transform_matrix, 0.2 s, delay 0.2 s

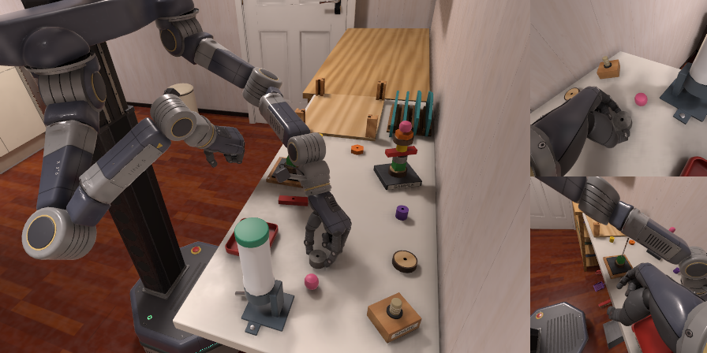R 333 -80 152, -29 24 -93, 64 77 0, 25, tips 15 19 124, 15 74 126, 6 44 74, -10 40 66, -21 39 59. L 605 -202 19, -16 -34 -93, -90 43 0, 20, tips 15 -22 125, 15 -69 126, 6 -44 74, -10 -41 66, -21 -40 59. Base. Camera 719 -700 609, -33 74 -59, 93 36 -8
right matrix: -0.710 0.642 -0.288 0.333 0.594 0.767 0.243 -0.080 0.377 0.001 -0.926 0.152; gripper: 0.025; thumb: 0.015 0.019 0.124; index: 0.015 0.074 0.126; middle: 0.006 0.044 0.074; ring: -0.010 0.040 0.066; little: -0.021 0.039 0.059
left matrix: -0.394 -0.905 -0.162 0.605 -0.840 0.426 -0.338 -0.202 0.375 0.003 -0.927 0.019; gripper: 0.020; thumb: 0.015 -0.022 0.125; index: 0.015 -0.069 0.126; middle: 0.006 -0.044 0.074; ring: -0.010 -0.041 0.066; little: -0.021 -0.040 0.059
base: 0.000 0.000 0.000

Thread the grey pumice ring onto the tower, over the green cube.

right matrix: -0.710 0.642 -0.289 0.333 0.594 0.767 0.243 -0.080 0.377 0.001 -0.926 0.152; thumb: 0.015 0.019 0.125
left matrix: -0.393 -0.905 -0.162 0.605 -0.839 0.425 -0.338 -0.202 0.375 0.003 -0.927 0.037; gripper: 0.003; thumb: 0.016 -0.038 0.120; index: 0.017 -0.054 0.122; middle: 0.006 -0.044 0.068; ring: -0.010 -0.041 0.062; little: -0.020 -0.040 0.056
